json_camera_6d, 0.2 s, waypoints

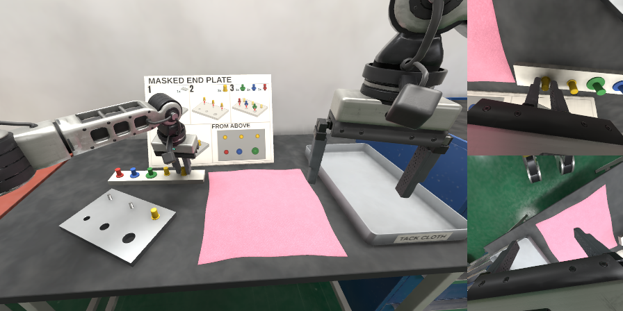R 177 35 291, 0 85 53, -97 -13 20, 110. L -151 42 613, 3 71 70, -99 -7 11, 20. Base. Camera 1214, 0 -85 -53
{"right": {"position": [0.177, 0.035, 0.291], "rotation": [-0.241, 0.510, -0.826, -0.971, -0.128, 0.204], "gripper": 0.110}, "left": {"position": [-0.151, 0.042, 0.613], "rotation": [-0.125, 0.700, -0.703, -0.992, -0.066, 0.110], "gripper": 0.020}, "base": [0.000, 0.000, 0.000]}

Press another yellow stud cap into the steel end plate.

{"right": {"position": [0.177, 0.035, 0.291], "rotation": [-0.241, 0.510, -0.826, -0.971, -0.128, 0.204], "gripper": 0.110}, "left": {"position": [-0.151, 0.042, 0.614], "rotation": [-0.124, 0.701, -0.702, -0.992, -0.064, 0.111], "gripper": 0.020}, "base": [0.000, 0.000, 0.000]}
